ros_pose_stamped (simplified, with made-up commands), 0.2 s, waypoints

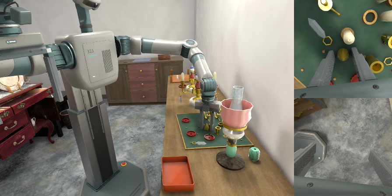R 454 -480 441, 0 0 -100, 0 -100 0, 128. L 630 277 27, 0 0 -100, 99 13 0, 42. Base. Camera 928 -608 594, -59 72 -37, 79 60 -9
right_pose: {position: {x: 0.4538, y: -0.4796, z: 0.4411}, orientation: {x: 1.000, y: 0.000, z: -0.001, w: 0.000}}
right_gripper: {position: 0.1280}
left_pose: {position: {x: 0.6295, y: 0.2768, z: 0.0272}, orientation: {x: -0.661, y: -0.750, z: -0.001, w: 0.000}}
left_gripper: {position: 0.0419}
base: {forward: 0.0000, left: 0.0000, turn_left: 0.000}

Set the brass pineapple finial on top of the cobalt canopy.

right_pose: {position: {x: 0.4541, y: -0.4790, z: 0.4413}, orientation: {x: 1.000, y: 0.000, z: -0.001, w: 0.000}}
left_pose: {position: {x: 0.6296, y: 0.2768, z: 0.0271}, orientation: {x: -0.665, y: -0.746, z: -0.002, w: -0.001}}
left_gripper: {position: 0.0002}
base: {forward: 0.0003, left: -0.0001, turn_left: -0.001}
